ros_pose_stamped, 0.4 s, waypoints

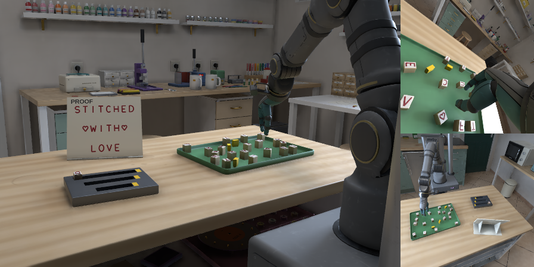R 541 -183 72, 1 1 -100, 89 -45 1, 16, tips 13 19 104, 13 59 105, 6 36 62. Base. Camera -261 568 307, 81 -54 -22, -55 -83 1
pose: {position: {x: 0.5414, y: -0.1828, z: 0.0723}, orientation: {x: 0.853, y: 0.522, z: 0.007, w: 0.000}}
gripper: {position: 0.0155}
thumb: {thumb_x: 0.0129, thumb_y: 0.0195, thumb_z: 0.1042}
index: {index_x: 0.0128, index_y: 0.0591, index_z: 0.1048}
middle: {middle_x: 0.0056, middle_y: 0.0362, middle_z: 0.0620}
base: {forward: 0.0000, left: 0.0000, turn_left: 0.000}

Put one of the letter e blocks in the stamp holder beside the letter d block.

pose: {position: {x: 0.5229, y: -0.2713, z: 0.0591}, orientation: {x: 0.868, y: 0.497, z: 0.002, w: -0.003}}
gripper: {position: 0.0161}
thumb: {thumb_x: 0.0131, thumb_y: 0.0190, thumb_z: 0.1042}
index: {index_x: 0.0127, index_y: 0.0586, index_z: 0.1048}
middle: {middle_x: 0.0056, middle_y: 0.0362, middle_z: 0.0622}
